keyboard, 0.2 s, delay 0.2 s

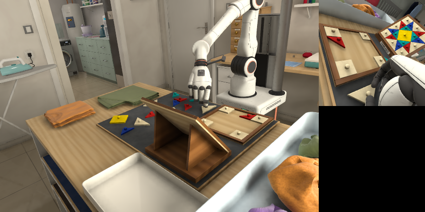R 186 477 1046, 0 100 0, -21 0 -98, 11, tips 24 43 155, 25 90 156, 9 61 105, -14 57 94, -30 56 84. Base. Camera 510, -4 40 92, 99 10 0

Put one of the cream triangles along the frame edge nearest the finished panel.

> a1 f5 x6 thumb 0 5 0 index 0 -4 0
